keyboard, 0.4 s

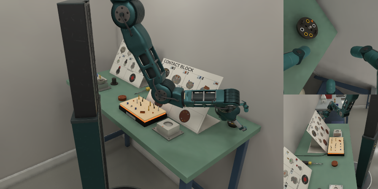R 453 552 882, 71 61 35, 66 -41 -63, 81, tips 0 -50 153, 42 24 152, -42 24 152. Base. Camera 650, 0 43 90, 100 1 0

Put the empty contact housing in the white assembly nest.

> d37 f14 w47 k1 q6 j3 z4
